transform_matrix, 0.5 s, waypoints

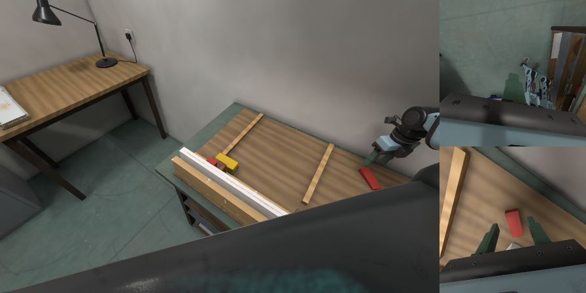R 347 -694 887, 1 0 -100, -14 -99 0, 58. L 286 482 1092, -11 -4 -99, 30 -95 0, 0. Base. Head -14 49. Camera 106 -19 1427, 64 -16 -75, -25 -97 0
right matrix: 0.990 -0.141 0.006 0.347 -0.141 -0.990 0.003 -0.694 0.006 -0.004 -1.000 0.887; gripper: 0.058
left matrix: 0.947 0.302 -0.107 0.286 0.299 -0.953 -0.038 0.482 -0.113 0.004 -0.994 1.092; gripper: 0.000
base: 0.000 0.000 0.000
head: -0.250 0.851

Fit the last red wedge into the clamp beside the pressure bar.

right matrix: 0.990 -0.143 0.001 0.347 -0.143 -0.990 0.011 -0.692 0.000 -0.011 -1.000 0.820
left matrix: 0.947 0.302 -0.107 0.286 0.299 -0.953 -0.038 0.482 -0.114 0.004 -0.993 1.091
